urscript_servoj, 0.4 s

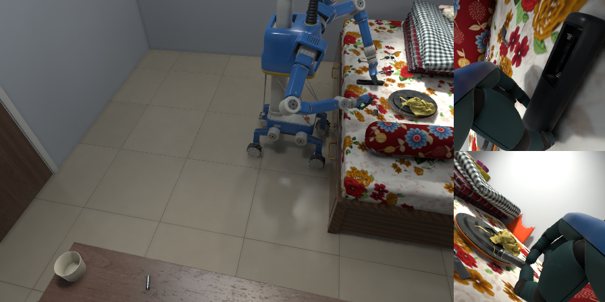R joints -15 62 -16 127 24 -10 26, 468 -221 131, 53 32 -79, 67 41 62, 0, tips 17 35 106, 19 56 107, 6 45 63. L joints 72 68 -113 101 45 3 -7, 540 218 16, 47 3 -88, -7 100 0, 27, tips 18 -17 124, 14 -73 125, 6 -46 63. Torso joints 373. Base. Camera 191 -1914 1429, -25 64 -73, 95 30 -6
servoj([-0.2674, 1.0742, -0.2786, 2.2202, 0.4238, -0.1677, 0.4492]) # right
rq_move(254) # right
set_thumb([0.017, 0.035, 0.106]) # right
set_index([0.019, 0.056, 0.107]) # right
set_middle([0.006, 0.045, 0.063]) # right
servoj([1.2488, 1.1844, -1.9763, 1.7686, 0.7792, 0.0562, -0.1283]) # left
rq_move(182) # left
set_thumb([0.018, -0.017, 0.124]) # left
set_index([0.014, -0.073, 0.125]) # left
set_middle([0.006, -0.046, 0.063]) # left
set_torso([0.373])
set_base([0.000, 0.000, 0.0000])

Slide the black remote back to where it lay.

rq_move(255) # right
set_thumb([0.018, 0.040, 0.104]) # right
set_index([0.019, 0.052, 0.105]) # right
servoj([1.2465, 1.1844, -1.9747, 1.7670, 0.7782, 0.0585, -0.1303]) # left
rq_move(173) # left
set_thumb([0.018, -0.014, 0.124]) # left
set_index([0.015, -0.077, 0.125]) # left
